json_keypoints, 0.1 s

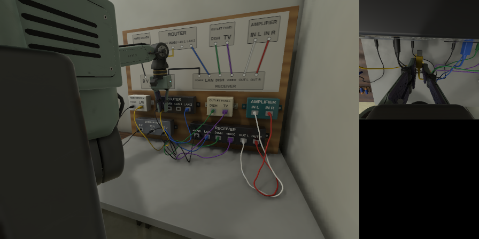R 756 120 993, 9 0 -100, 3 -100 1, 14. Base. Camera 80 -220 1130, 90 35 -25, 35 -94 -2
{"arm": {"points": [746.0, 120.8, 1112.9, 755.7, 137.0, 993.2, 756.8, 103.4, 993.5]}, "base": [0.0, 0.0, 0.000]}

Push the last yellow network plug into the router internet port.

{"arm": {"points": [756.9, 119.8, 1111.8, 768.0, 131.7, 992.3, 768.6, 107.4, 992.4]}}
